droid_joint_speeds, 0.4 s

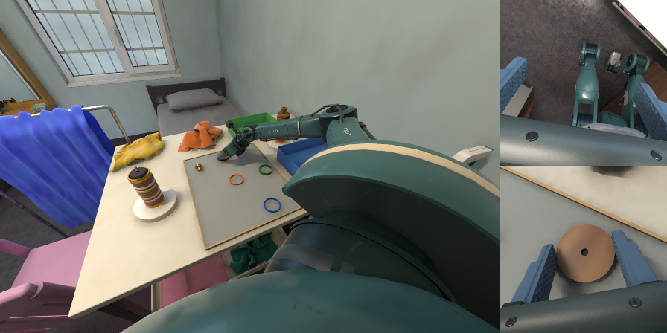R joints 73 70 -96 77 -76 23 -19, 585 -463 25, 68 18 -71, 26 -97 0, 57. L joints -18 136 45 112 136 -89 47, 351 225 343, 0 0 -100, 0 -100 0, 110. Torso joints 354. Base. Head -50 41. Camera 84 -64 490, 49 -58 -65, -76 -65 0

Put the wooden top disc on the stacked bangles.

[0.09, 0.05, -0.01, 0.09, -0.11, 0.06, 0.13, 0.54, 0.00, 0.00, 0.00, 0.00, 0.00, 0.00, 0.00, 0.00, 0.000, 0.000, 0.000, 0.000, 0.00, 0.00]
